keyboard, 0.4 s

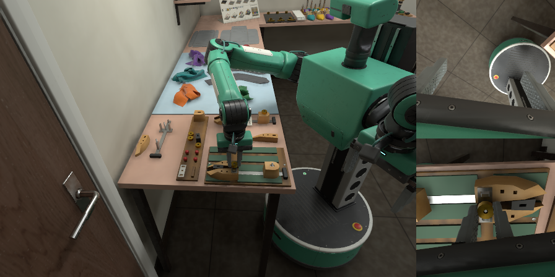R 50 604 606, 0 100 0, -100 0 -5, 22. L 325 434 345, 0 100 0, -37 0 93, 110. Base. Camera 1492, -4 63 78, 100 7 0

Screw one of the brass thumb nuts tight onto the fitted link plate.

R> e46 x22
